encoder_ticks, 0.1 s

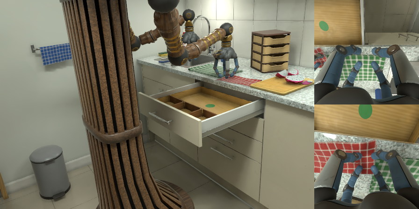R joints -52 45 48 76 -33 -107 -49, 718 57 937, 0 0 -100, 61 79 0, 46, tips 0 -33 179, 33 0 179, 0 33 179, -32 0 179. L joints 57 51 -73 109 55 -115 -8, 638 315 1028, 0 0 -100, -71 71 0, 50, tips 0 35 179, 35 0 179, 0 -35 179, -34 0 179. Torso joints 454. Base. Camera -528 -1170 1413, 47 81 -35, 84 -53 -8
1452,2560,2591,2915,1671,834,1495,46,0,-33,179,33,0,179,0,33,179,-32,0,179,2699,2634,1220,3285,2677,745,1963,50,0,35,179,35,0,179,0,-35,179,-34,0,179,454,0,0,2048

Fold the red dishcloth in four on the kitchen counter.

1452,2558,2592,2915,1672,836,1496,46,0,-32,179,32,0,179,0,33,179,-32,0,179,2699,2634,1220,3285,2678,745,1963,50,0,35,179,35,0,179,0,-35,179,-34,0,179,454,0,0,2048
